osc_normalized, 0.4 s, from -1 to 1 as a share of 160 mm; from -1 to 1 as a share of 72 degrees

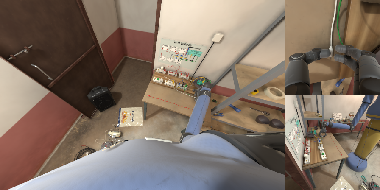R 638 -672 792, 14 -15 -98, 87 -45 19, 10, tips 0 -17 156, 15 17 160, -15 16 160. Base. Camera 123 -12 1734, 53 -4 -84, -8 -100 0

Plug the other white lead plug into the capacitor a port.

[0.002, -0.002, -0.003, 0.000, 0.000, 0.000, 0.80, 0.000, -0.004, 0.010, 0.000, 0.000, 0.000, 0.000, 0.000, 0.000, 0.000, 0.000, 0.000]
